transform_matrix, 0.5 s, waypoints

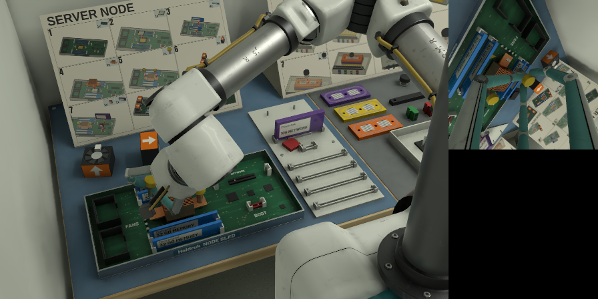R 465 175 936, 63 19 -75, 75 10 65, 16, tips 0 -5 198, 18 10 199, -15 9 199. Camera -167 242 1575, 71 -23 -66, -33 -94 -2
matrix: -0.197 0.750 0.632 0.465 0.977 0.099 0.187 0.175 0.078 0.654 -0.752 0.936; gripper: 0.016; thumb: 0.000 -0.005 0.198; index: 0.018 0.010 0.199; middle: -0.015 0.009 0.199

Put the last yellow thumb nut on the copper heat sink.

matrix: -0.264 0.720 0.641 0.457 0.965 0.198 0.175 0.185 -0.001 0.665 -0.747 0.914; gripper: 0.001; thumb: 0.000 0.000 0.196; index: 0.001 0.004 0.193; middle: 0.001 0.005 0.193
